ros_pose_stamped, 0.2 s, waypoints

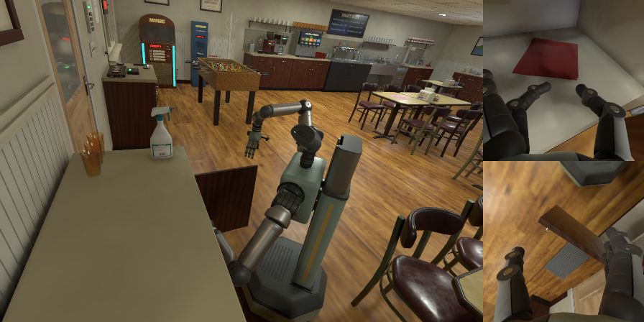R 419 -261 829, 0 0 -100, 0 100 0, 126, tips 0 -75 145, 23 74 147, 0 74 147, -23 74 147. L 632 350 501, 84 29 -45, 33 -94 0, 39, tips 0 29 145, 23 -103 129, 0 -28 146, -23 -103 129. Camera -28 1111 1562, 31 -81 -49, -90 -41 11
right_pose: {position: {x: 0.4191, y: -0.2610, z: 0.8291}, orientation: {x: 0.000, y: -1.000, z: 0.001, w: 0.001}}
right_gripper: {position: 0.1261}
right_thumb: {thumb_x: 0.0000, thumb_y: -0.0753, thumb_z: 0.1451}
right_index: {index_x: 0.0230, index_y: 0.0736, index_z: 0.1467}
right_middle: {middle_x: 0.0000, middle_y: 0.0736, middle_z: 0.1467}
right_ring: {ring_x: -0.0230, ring_y: 0.0736, ring_z: 0.1467}
left_pose: {position: {x: 0.6318, y: 0.3497, z: 0.5013}, orientation: {x: -0.840, y: -0.143, z: -0.516, w: 0.086}}
left_gripper: {position: 0.0394}
left_thumb: {thumb_x: 0.0000, thumb_y: 0.0293, thumb_z: 0.1447}
left_index: {index_x: 0.0230, index_y: -0.1028, index_z: 0.1289}
left_middle: {middle_x: 0.0000, middle_y: -0.0279, middle_z: 0.1463}
left_ring: {ring_x: -0.0230, ring_y: -0.1028, ring_z: 0.1289}

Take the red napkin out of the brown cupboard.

right_pose: {position: {x: 0.4189, y: -0.2618, z: 0.8283}, orientation: {x: 0.000, y: -1.000, z: 0.001, w: 0.001}}
left_pose: {position: {x: 0.6429, y: 0.3890, z: 0.5035}, orientation: {x: -0.853, y: -0.180, z: -0.480, w: 0.100}}
left_gripper: {position: 0.0396}
left_thumb: {thumb_x: 0.0000, thumb_y: 0.0292, thumb_z: 0.1447}
left_index: {index_x: 0.0230, index_y: -0.1027, index_z: 0.1289}
left_middle: {middle_x: 0.0000, middle_y: -0.0282, middle_z: 0.1463}
left_ring: {ring_x: -0.0230, ring_y: -0.1027, ring_z: 0.1289}
